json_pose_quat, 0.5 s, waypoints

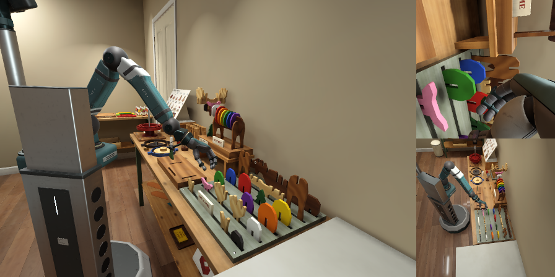R 18 -584 912, -52 -43 -74, 64 -77 -1, 24, tips 15 27 124, 24 66 125, 7 67 125. Base. Camera -777 -670 1254, 96 11 -26, 12 -99 3
{"arm": {"position": [0.018, -0.584, 0.912], "rotation": [0.121, 0.876, 0.319, -0.342], "gripper": 0.024, "thumb": [0.015, 0.027, 0.124], "index": [0.024, 0.066, 0.125], "middle": [0.007, 0.067, 0.125]}, "base": [0.000, 0.000, 0.000]}

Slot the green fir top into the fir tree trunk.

{"arm": {"position": [-0.042, -0.771, 0.919], "rotation": [0.109, 0.886, 0.289, -0.347]}}
